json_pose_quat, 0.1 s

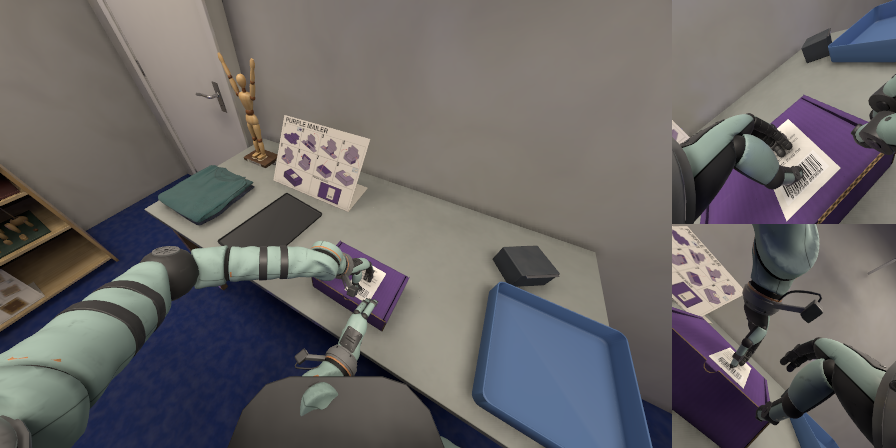R 302 -68 129, 57 -40 -72, 59 -40 70, 61, tips 12 3 105, 18 76 106, 3 76 106. L 411 -80 87, -17 -19 -97, -74 67 -1, 24, tips 13 -21 104, 18 -58 106, 4 -56 103. Base. Head 0 45. Camera 97 0 686, 67 0 -74, 0 -100 0
{"right": {"position": [0.302, -0.068, 0.129], "rotation": [0.333, 0.820, 0.433, 0.173], "gripper": 0.061, "thumb": [0.012, 0.003, 0.105], "index": [0.018, 0.076, 0.106], "middle": [0.003, 0.076, 0.106]}, "left": {"position": [0.411, -0.080, 0.087], "rotation": [0.118, 0.399, -0.907, 0.055], "gripper": 0.024, "thumb": [0.013, -0.021, 0.104], "index": [0.018, -0.058, 0.106], "middle": [0.004, -0.056, 0.103]}, "base": [0.000, 0.000, 0.000], "head": [0.001, 0.785]}

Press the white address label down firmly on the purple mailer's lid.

{"right": {"gripper": 0.060}, "left": {"position": [0.410, -0.079, 0.080], "rotation": [0.102, 0.395, -0.909, 0.090], "gripper": 0.026, "thumb": [0.013, -0.020, 0.104], "middle": [0.004, -0.060, 0.107]}, "head": [-0.001, 0.787]}
